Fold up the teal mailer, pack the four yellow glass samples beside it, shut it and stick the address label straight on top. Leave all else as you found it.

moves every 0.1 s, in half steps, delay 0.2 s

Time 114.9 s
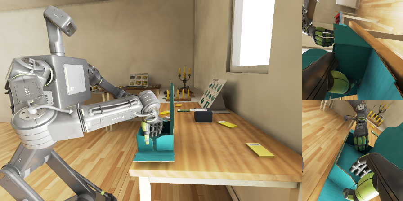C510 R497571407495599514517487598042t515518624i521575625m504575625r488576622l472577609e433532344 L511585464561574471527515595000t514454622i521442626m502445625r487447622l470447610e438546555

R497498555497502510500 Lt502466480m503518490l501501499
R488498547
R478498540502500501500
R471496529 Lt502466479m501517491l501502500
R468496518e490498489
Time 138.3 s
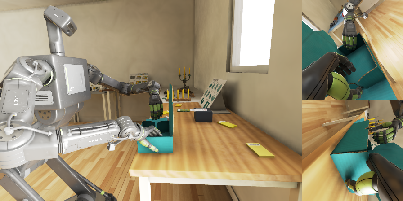C510 R506583409564576511498487599005t519541624i521561625m504562625r488562622l473564609e416541338 L503567475502597476495524597041t515481624i521425625m504425625r487424621l472422609e446534557

L517496592479490499500
L511510579484494500500
L510524565487498499500
L507530558488500500500
L506534552491500499500
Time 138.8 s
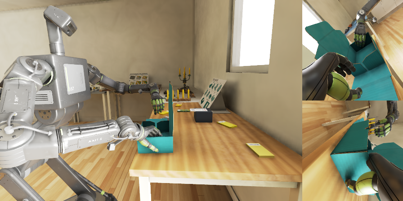C510 R506583409564576511498487599006t519541624i521561625m504562625r488562622l473564609e416541338 L507568498505591459489541590041t515481624i521425625m504425625r487424621l472422609e436534565

L504552528494500499500
L502566501496500500500
L499544490
L500514493
hold
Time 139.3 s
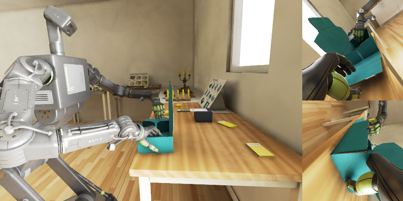C510 R506583409564576511498487599006t519541624i521561625m504562625r488562622l473564609e416541338 L508581504506588453489547587041t515481624i521425625m504425625r487424621l472422609e434540562

hold
hold
L500498500
hold
L502496501
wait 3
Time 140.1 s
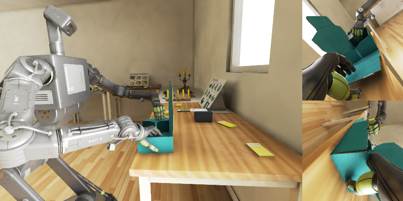C510 R506583409564576511498487599006t519541624i521561625m504562625r488562622l473564609e416541338 L508581504506588453489547588041t515481624i521425625m504425625r487424621l472422609e434539562

L497504486e502498501
L495506474
L497500475
L498490480
L499474483502500501500
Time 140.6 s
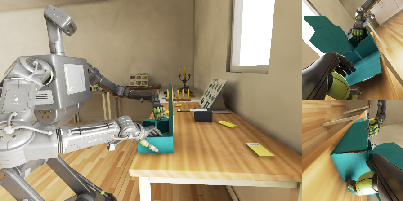C510 R506583409564576511498487599006t519541624i521561625m504562625r488562622l473564609e416541338 L508582501506588454489547588041t515481624i521425625m504425625r487424621l472422609e435540562

L499458483504500500500
L498444473509502501500
L497438463512504500500
L497438454515504502500
L497442447517504503500
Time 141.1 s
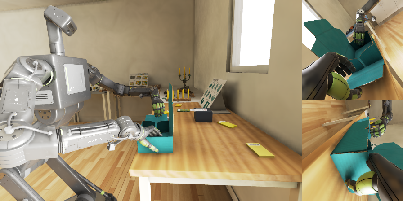C510 R506583409564576511498487599006t519541624i521561625m504562625r488562622l473564609e416541338 L507570494505591459491541591042t515481624i521425625m504425625r487424621l472422609e437535563

L497448435520504502500
L496454430521506501500e550474474
L495462427521508501500
L494470424518508501500
L492476428513506501500
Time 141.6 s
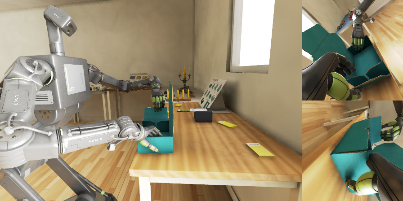C510 R506583409564576511498487599006t519541624i521561625m504562625r488562622l473564609e416541338 L506557478502597477495523597042t515482624i521425625m504425625r487424621l472422609e449529557

L492482437510504499500t501499500
L495490462
L497496493
L499494525495500501500
L501492549490500501500
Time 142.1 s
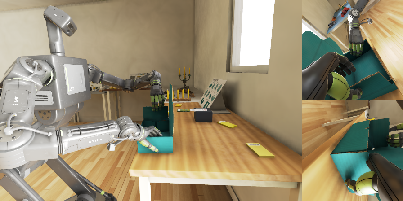C510 R506583409564576512498487599005t519541624i521561625m504562625r488562622l473564609e416541338 L505553465501599485498515599042t515482624i521425625m504425625r487424621l472422609e457527549

L503492560488500500500t501498500
L502492562488500500500
L503494569487502499500
L504496579484504500500
L505500585481506500500t499500500e466496533
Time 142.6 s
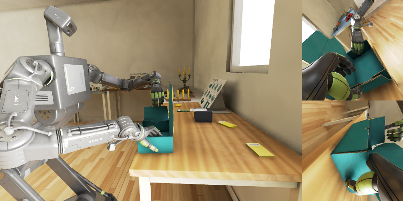C510 R506583409564576512498487599005t519541624i521561625m504562625r488562622l473564609e416541338 L505551481501596474499526596041t516481625i521425625m504425625r487424621l472422609e448527559

L506502583481506500500
L503514572483502501500
L503526560483500501500
L504532556484500500500
L502530550486500501500
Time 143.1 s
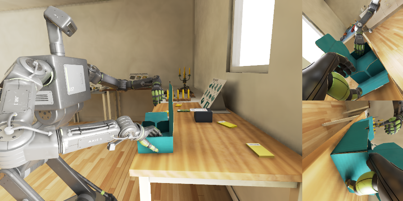C510 R506583409564576511498487599006t519541624i521561625m504562625r488562622l473564609e416541338 L507554502499590457502544590041t515481625i521425625m504425625r487424621l472422609e440529565

L500518531490500501500
hold
L499500497
hold
hold
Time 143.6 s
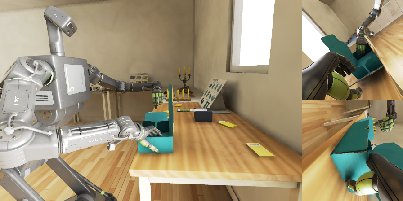C510 R506583409564576511498487599006t519541624i521561625m504562625r488562622l473564609e416541338 L507559509499586449502551586041t515481625i521425625m504425625r487424621l472422609e438531565

hold
hold
L499500497
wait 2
L499498497
hold
L500510507497500501500
L503532523488500500500
L504546521488500500500
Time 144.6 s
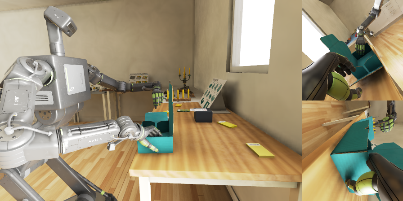C510 R506583409564576511498487599006t519541624i521561625m504562625r488562622l473564609e416541338 L507559509499586449502551586041t515481625i521425625m504425625r487424621l472422609e438531565

L501552505
L500554493498500499500
L499554490e508518484
L499530471t500504500i500496500m500496500r500497500l500496500e503508490
L498484438
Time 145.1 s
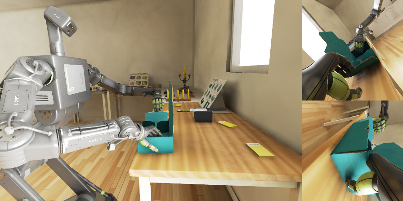C510 R506583409564576511498487599006t519541624i521561625m504562625r488562622l473564609e416541338 L507573511499583444501556583041t515481625i521425625m504425625r487424621l472422609e439537561

L494458417t500506500i500494500m500494500r500495500l500496500
L495452415m500495500l500497500
L496458418t500505500i500496500m500493500r500495500l500497500
L495470420l500497500
L494482421m500496500e517504484
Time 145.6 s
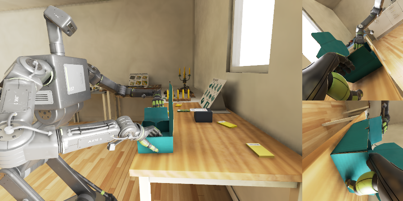C510 R506583409564576511498487599005t519541624i521561625m504562625r488562622l473564609e416541338 L506567493499583444501556583053t515487625i521419625m504419625r487419621l472417609e440538559

L496492425m500497500
L497502435500500500500
L497510451
L497516466m500499500
L497522470i500497501
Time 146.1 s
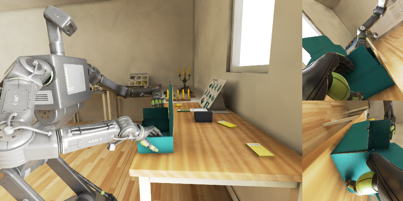C510 R506583409564576512498487599005t519541624i521561625m504562625r488562622l473564609e416541338 L505565474499583444501556583058t515490625i521418625m504415625r487416621l472414609e443541554

L496524472502500501500i501496501
L497524475507500500500m500501501
L498524476513500498500i501497500m500502500
L501522479522500499500m500502500
L500518484524500498500t500495500i500503500m500505500r500505500l500505500
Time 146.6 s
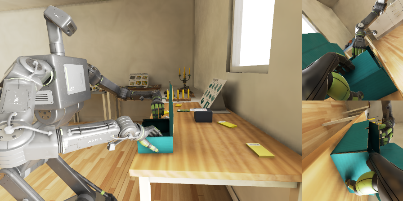C510 R506583409564576511498487599006t519541624i521561625m504562625r488562622l473564609e416541338 L505570467499585447501553585059t515490625i521416626m504415625r487416621l472414609e445543550

L500512488523500493500
L499510490521500489500i499504500m500500501
L501508491519498488500t501500500i499500500m500500501r500503500l500503500
L501508494519498488500t500496500i500501500m500501500
L499510497519498488500t500494499i500502499e508484507
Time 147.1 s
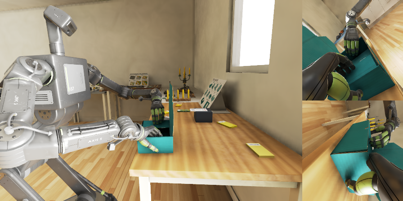C510 R506583409564576511498487599006t519541624i521561625m504562625r488562622l473564609e416541338 L505575464505593465504535594052t515485625i521419626m504419625r487421621l473419609e449539549

L498510496520496486500t500493499i500504499m500504499r500502500l500502500e506482509
L498512496520496486500t500494499i500504499m500504499r500503500l500502500
L499512497518498485500i500504500m500504500r500503500l500503500
L500514500513498487500t501495500i500504500r500503500
L501514503510498487500m500503500l500502500
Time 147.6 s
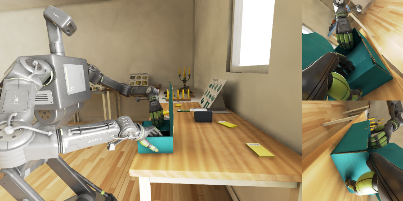C510 R506583409564576511498487599006t519541624i521561625m504562625r488562622l473564609e416541338 L505578463518597483504517598045t515481624i521421625m504422625r487424621l473423609e450536551

L500516504510498487500t501495500i500504500r500502500l500502500
L500518504504498486500t500495499i500504500m500503500r500502500l500502500
L500518504497502486500i500504500r500503500l500502500
L501520505496504491500i500504500m500502500l500502500
L505520503503502495500t500496500i500504500m500502500r500502500l500502500
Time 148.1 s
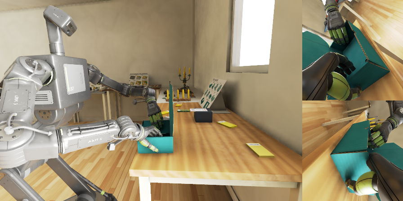C510 R506583409564576511498487599006t519541624i521561625m504562625r488562622l473564609e416541338 L506581465531595489505510599037t515477624i521424625m504426625r487428621l473426609e448537553

L509518501508500498500t500495500i500505500m500502500l500502500
L509516501509502501500t500493499m500503499r500502500l500502500
L507514500507502500500t500492498i500506499m500504499r500502500l500503500
L503506499t500494499m500503500r500503500
Lt500498500i500503500l500502500
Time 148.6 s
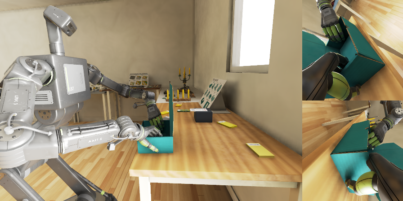C510 R506583409564576511498487599006t519541624i521561625m504562625r488562622l473564609e416541338 L507586465534594492507506600029t515472623i521428625m504429624r487431621l473429609e449538551

Lt500500501i500501500m500500501
Lt500501500
Lt501490497i500505499m500502499
Lt502484496i500508499m500504499
Lt502483495i500509498m500505498r500502500l500502500
Lt502483495i499510498m500505499
L500500500495502501500t502482495i499511498m500506499r501503499
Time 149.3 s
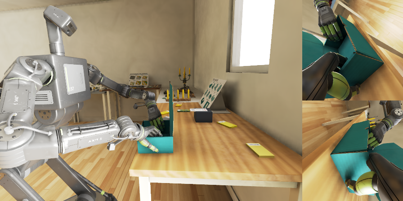C510 R506583409564576511498487599006t519541624i521561625m504562625r488561622l473564609e416541338 L508586465534594493507505600026t515471623i521430625m504431625r487433621l473431609e449538551

L502500501487506502500t502481494m500506499r501503499
L501500503481508500500t502479493i500511497m500506498l500501500
L501500503478510501500t502478493i500512497m500507498l500502500
L502500501483508501500t502478492i500513496
Lt502478492i500514496m500508497r500503499
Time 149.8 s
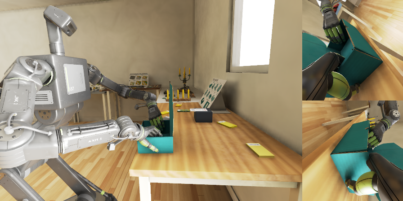C510 R506583409564576511498487599006t519541624i521561625m504562625r488561622l473564609e416541338 L508586466532592479513517598022t515469623i521431625m504432625r488434621l473434609e446539552

hold
L500498496t502477492i499514496r500504499
Lt503477491m501507497
L499498495t503476490
Lt503474490i500514496m500508498r500503499l500501500
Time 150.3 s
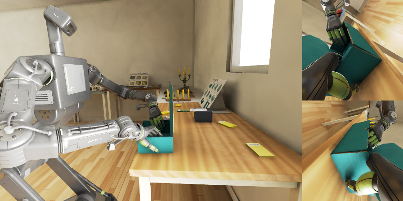C510 R506583409564576511498487599006t519541624i521561625m504561625r488561622l473564609e416541338 L508586467532592476514520597016t515466622i521435624m504435624r488436621l473435609e446540552

Lt503473489i500514496m500508498l500502500
Lt503472488i500514495m500508497r500503499
L496498491500500500500t502486495i500506498m500503498r500501500
L497498489505498499500t500501500i500498500m500498500r500499500l500499500
L498496487507498500500t501489497i500503499m500501500r500499501l499502500
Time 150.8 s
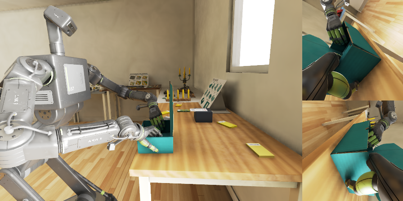C510 R506583409564576511498487599006t519540624i521561625m504561625r488561622l473564609e416540338 L508586467532592477514520597011t515464622i521439624m504439623r488438620l473437609e445540553

Lt503473489i499512496m500506499r500501500
L498498492502500501500t506459478i499519492m501510496r500503499
Li499518493r500504499
Ri500497499 Lm500508497
Lt507465480i500515494l500501500
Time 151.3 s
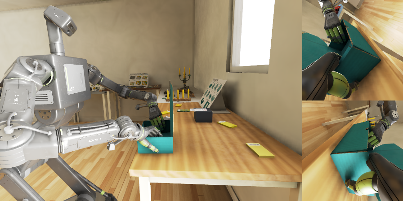C510 R506583408564576511499487599006t519540624i521560624m504561624r488561622l473563609e416540338 L509586467533593481512516598004t514461622i520443623m505442623r488440620l472438609e446539552

Li500516493m500507497r500503500
hold
hold
L496498484512496500500t503480492i498508497m500503499r500501499
L497500482522492499500t501496500i498496501m500498501r500499501l500502500
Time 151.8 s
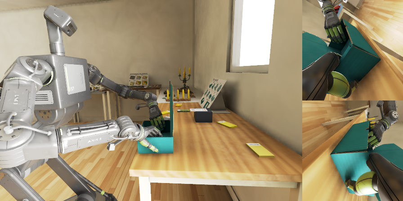C510 R506583408564576511498487599006t519540624i521560624m504561624r488561622l473563609e416540338 L509586467533593481512516598004t515461622i523443623m504442623r487441621l472439609e446539552

L498500485515496498500t503480493i498505499m500502500r500501500
Lt506463481i499512495m500506498r501502500
L498500492500500500500t507458475i499517492m500509496r501505499
L497500489t507459476i499517492m500509496
Ll500501500
